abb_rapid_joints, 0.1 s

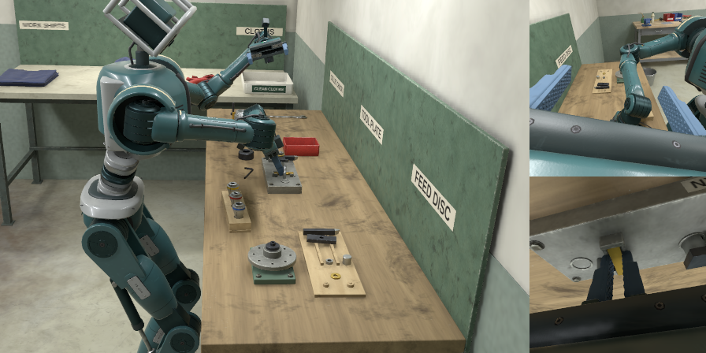R joints 82 -8 -97 83 -124 85 -85, 456 130 48, 45 0 -89, 1 100 0, 13. L joints 48 54 -4 91 -37 90 -61, 412 270 399, -2 -100 -7, -96 4 -28, 110. Torso joints 388. Base. Camera 215 -1731 758, 9 93 -36, 100 -9 4
T_ROB_R: MoveAbsJ [82.1,-7.7,-96.6,83.4,-124.3,85.4,-85.1], vmax, fine, tool0;
T_ROB_R: g_MoveTo 13.0;
T_ROB_L: MoveAbsJ [48.2,54.4,-4.1,91.5,-37.4,90.2,-60.9], vmax, fine, tool0;
T_ROB_L: g_MoveTo 110.0;
Set_torso [388.0];
Set_base [0.0,0.0,0.0];

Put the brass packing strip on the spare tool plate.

T_ROB_R: MoveAbsJ [81.4,-7.9,-97.2,83.1,-124.4,85.0,-84.8], vmax, fine, tool0;
T_ROB_R: g_MoveTo 8.4;
T_ROB_L: MoveAbsJ [48.1,54.4,-4.0,91.5,-37.3,90.2,-60.9], vmax, fine, tool0;
Set_base [-0.3,0.1,0.0];
